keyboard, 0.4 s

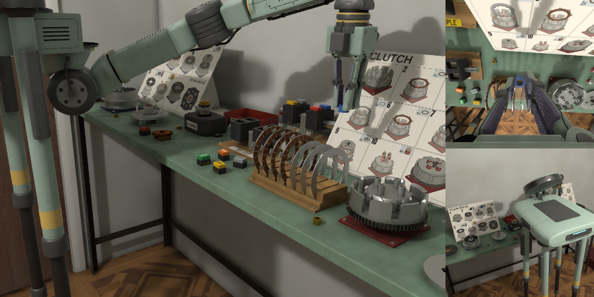R 255 177 869, 0 100 1, 64 1 -77, 19. Base. Camera 356, 0 31 95, 100 -1 0

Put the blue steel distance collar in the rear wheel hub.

> a7 w8 x19 B 0 -1 0.0
